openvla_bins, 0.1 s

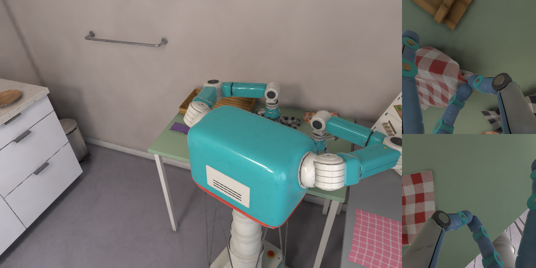R 519 112 1407, 9 78 62, -59 54 -60, 0, tips 0 -4 122, 87 0 116, 0 6 124, -87 0 115. L 372 -40 1610, 13 78 61, -84 -24 48, 0, tips 0 8 121, 76 0 122, 0 -3 118, -75 0 122. Base. Camera 1095, -9 -78 -62

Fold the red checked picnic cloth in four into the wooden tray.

127 131 122 128 127 127 0 128 128 128 128 128 128 128 128 128 129 128 129 125 130 134 129 131 133 0 128 128 128 128 128 128 128 128 128 128 128 128 128 128 128
